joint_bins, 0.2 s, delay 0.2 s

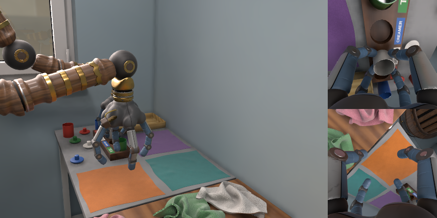R joints -17 11 0 91 0 -102 -81, 602 -80 939, 0 0 -100, -14 99 0, 110, tips 0 -65 179, 65 0 178, 0 65 178, -64 0 179. L joints 9 23 7 59 -5 -92 39, 631 381 831, -18 0 -98, -59 -80 11, 47, tips 0 33 178, 33 1 178, 0 -33 178, -33 1 178. Torso joints 629. Base. Camera 447 -871 1341, 32 90 -30, 95 -33 3

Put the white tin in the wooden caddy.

128 128 128 128 128 128 128 144 128 128 128 128 128 128 128 128 128 128 128 128 128 128 128 128 128 128 128 63 128 133 129 132 127 129 128 124 129 122 127 130 128 128 128 128
